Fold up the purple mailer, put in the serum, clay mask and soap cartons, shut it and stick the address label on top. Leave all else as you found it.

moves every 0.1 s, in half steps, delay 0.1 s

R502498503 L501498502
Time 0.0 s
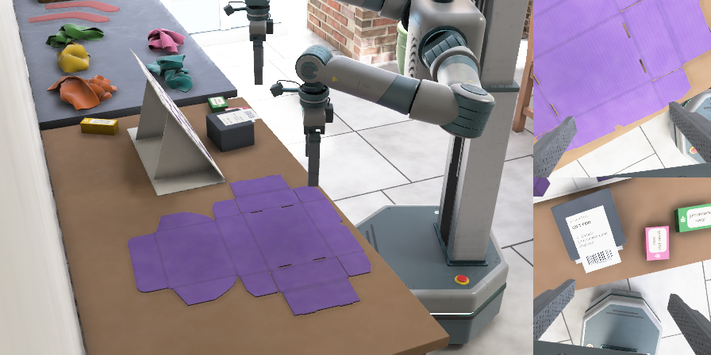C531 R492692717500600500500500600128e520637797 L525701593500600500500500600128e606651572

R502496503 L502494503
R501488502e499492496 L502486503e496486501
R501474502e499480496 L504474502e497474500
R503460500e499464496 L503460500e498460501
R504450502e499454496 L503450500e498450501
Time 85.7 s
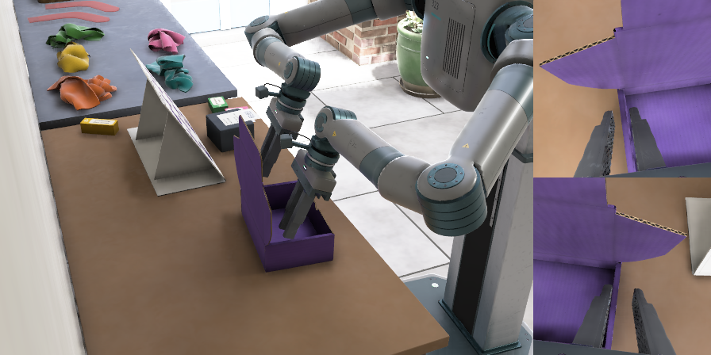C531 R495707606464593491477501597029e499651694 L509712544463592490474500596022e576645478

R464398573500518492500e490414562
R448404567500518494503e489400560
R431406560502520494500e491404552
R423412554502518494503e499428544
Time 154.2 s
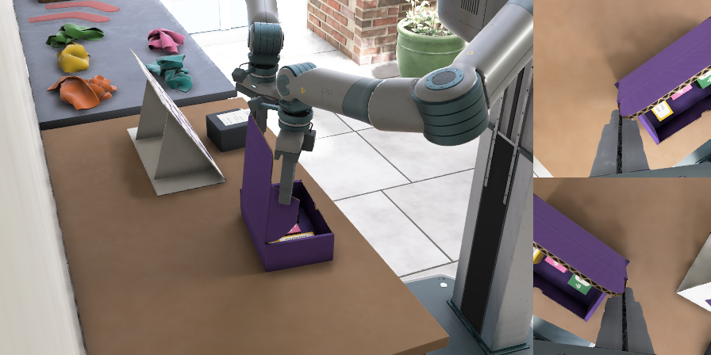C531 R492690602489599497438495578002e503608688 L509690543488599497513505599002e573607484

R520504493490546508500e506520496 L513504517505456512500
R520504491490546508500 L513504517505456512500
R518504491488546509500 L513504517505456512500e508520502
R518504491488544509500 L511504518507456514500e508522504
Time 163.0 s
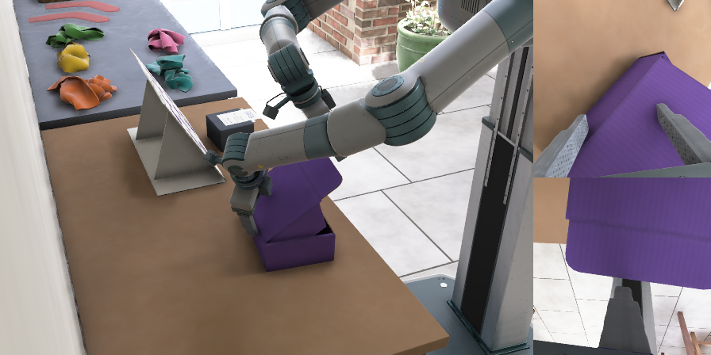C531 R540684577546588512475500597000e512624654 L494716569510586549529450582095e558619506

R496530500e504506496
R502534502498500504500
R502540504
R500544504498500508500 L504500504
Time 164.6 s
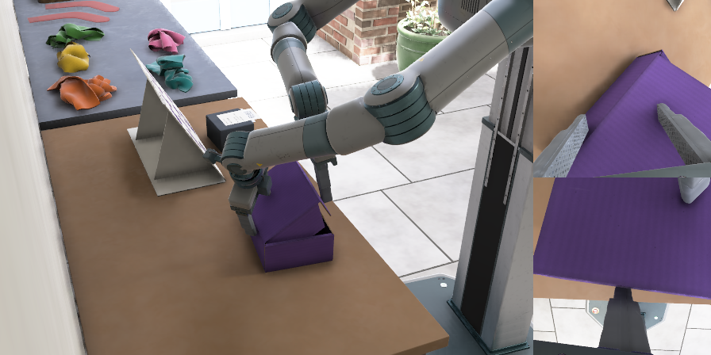C531 R533712575517598505474500597000e516632656 L494715569510587548530451582096e557618506

hold
hold
R494498500498500506500 L504502504500500498507
R490500498496500510500 L502504502
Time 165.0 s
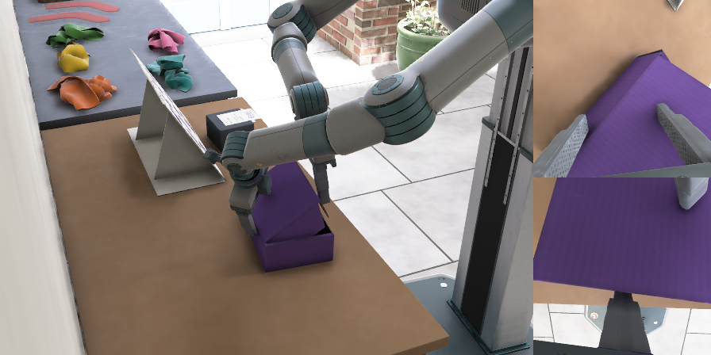C531 R532712575516599504474500597000e516632656 L494715569510587548530451582096e557618506

R490506498495500514500 L500510500
R494514500495500516500e500500502 L500514500
R498520502493500522500e502504504 L500518502
R496520502493500528500e502504502 L500520500
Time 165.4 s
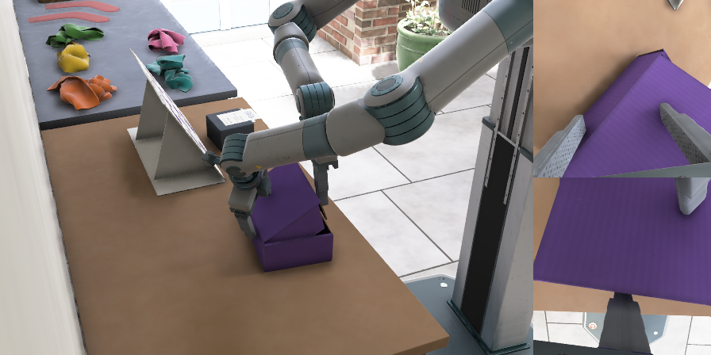C531 R531714575506600502474500597000e516633657 L494717569512586549529449581103e557620508

R498514502491500534500 L502522500
R498510500490500534500 L502522500
R504506502491500530500 L502520502
R506502502493500526500 L502518502498500502500
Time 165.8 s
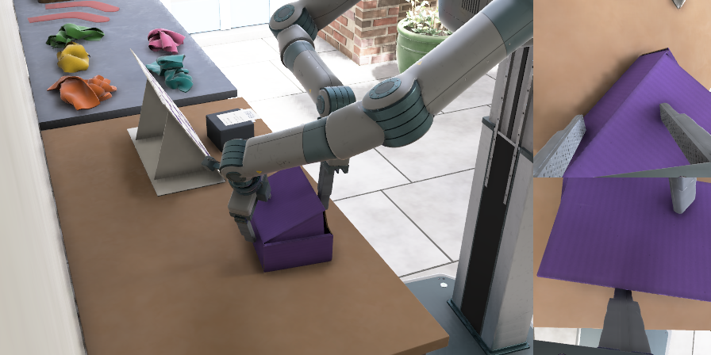C531 R531717575487599497474500597000e517634658 L493719569511586549530450581103e557621510

R508500502495500520500 L498518504498506506500
R514498503495500516500 L496518506500514510500
R532488511497500512500 L492516506499516512500
R549478516496500510500 L492512506499516512500
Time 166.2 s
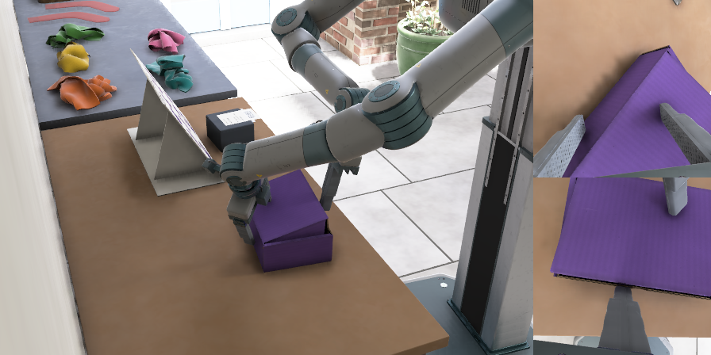C531 R533716575477597494474500597000e518636657 L493721569512586550536449578104e557624512

R545478514498500508500 L490510506499520514500
R526486509 L488512509501524516500
R508494504500500502500 L490516508501522516500
L492524506499516512500
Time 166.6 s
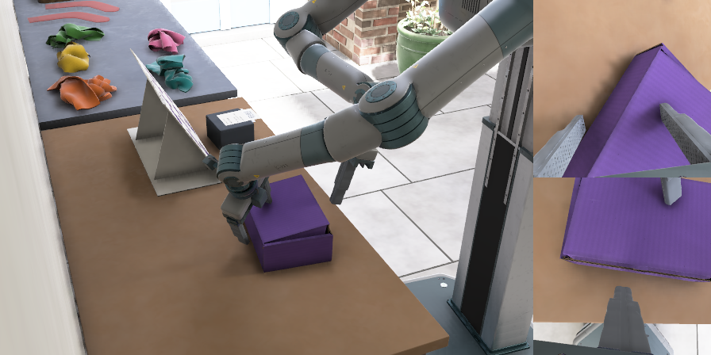C531 R539714577473596493474500597000e519638657 L492723571512586550550451572103e556625515

L496528502
L498526500
L498526500
R500500502
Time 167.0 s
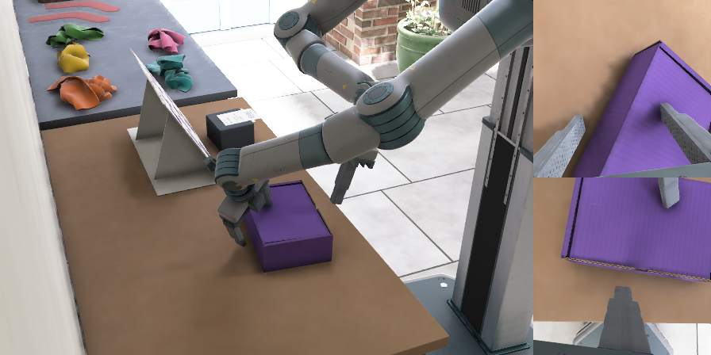C531 R539714577473596493474500597000e519637657 L491724571513585551553451569105e555627517

hold
hold
hold
R491490530502492506500e485482517 L498496498e499482482
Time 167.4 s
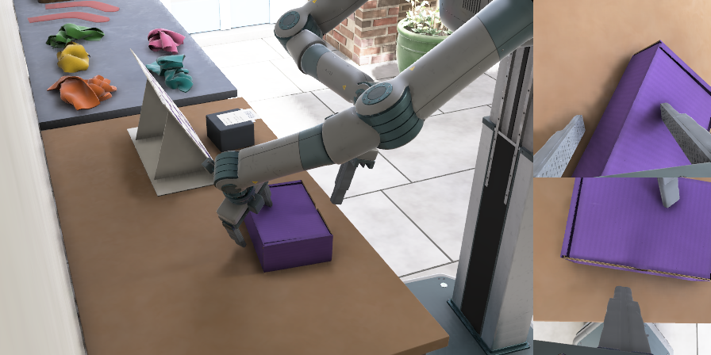C531 R539714577473596493474500597000e519638657 L491725571514584552553449568105e555628519

R483482559505484512510e474472535 L496468498e499466466
R473482579509474520506 L492442496e498452456
R474488583509468526497 L492422496494496504486e498446454
R474494589511466528500 L506426490490488502500
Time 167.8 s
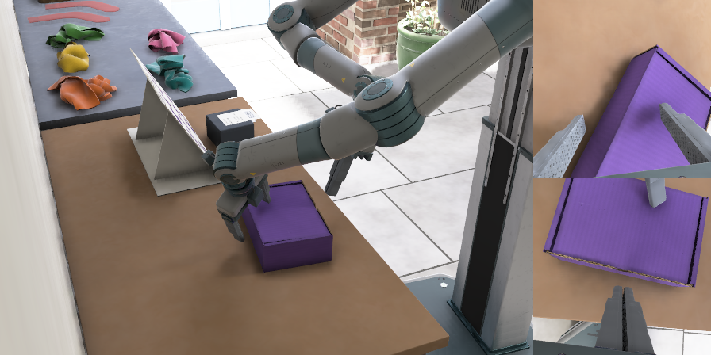C531 R535712586467594493465495593002e516634661 L490719571512586549553453570102e555624515

R472498597511466530505 L519438481484476499485
R467500604513466529500e477470567 L523456477478466497500
R465502610513464529503e477466571 L521470477476460495485
R463502612513464527500e479464575 L519480477476460493500
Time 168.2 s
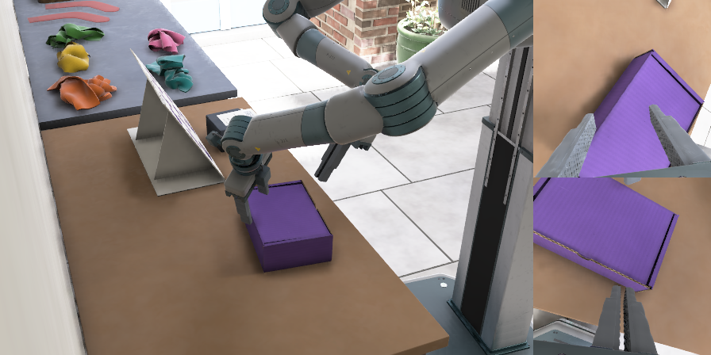C531 R529712605451587490446480582007e511628674 L493709567505591540539461583059e557610502

R463502614511464528503 L519482475476460493485
R465500612511466528500e503490610 L523480471476460493500
R467500612511466530500e522510639 L527478469474460495485
R469500611511466530500e541520662 L529476467474460495500
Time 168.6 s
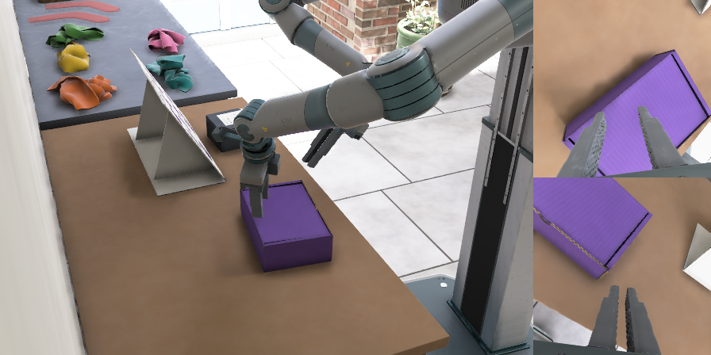C531 R523712621442580484436467569010e509625686 L495707563500596529520472594031e557604499

R469500611511464530503e556516676 L531476467474458493485
R467498612511464530500e568504679 L530476465474458493500
R467500610511464530500e580492679 L530476465474458493485
R467498610511466530500e592482674 L530476465476460493500
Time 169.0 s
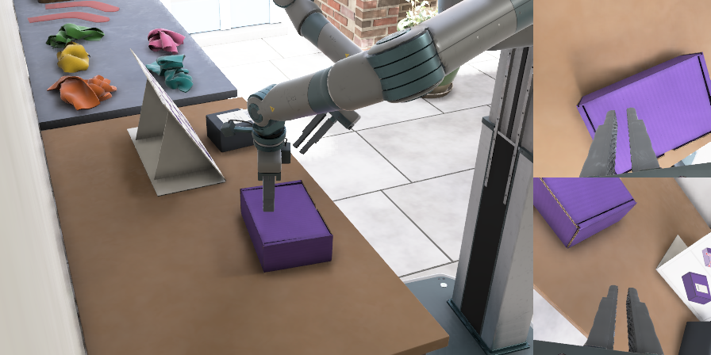C531 R518712640433571476430451552013e518628715 L500703557498599513495487599001e556595497

R469498609511464530504e601472666 L530476465476462495500
R469498609511464530500e603462652 L523484475484474497500
R471498607511464530500 L513490485490486498500
R471500607509464530500e581444607
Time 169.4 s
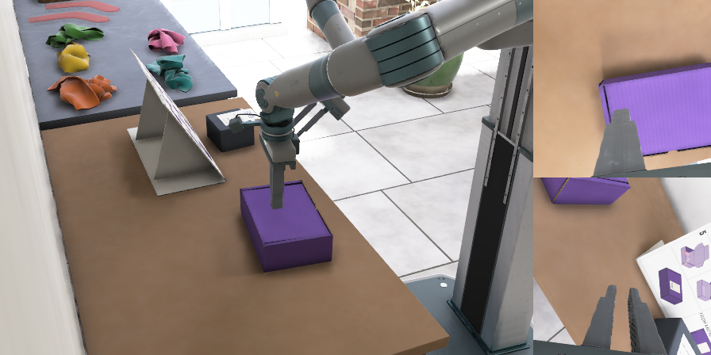C531 R512712659428561466431436533017e534624744 L504699552499600501475499597000e555589497

R469498605509464530504e574444589
R471500607511464530500e565446575
R473498607511464530500e551450558 L502500500
R473500607511464530500e538454544
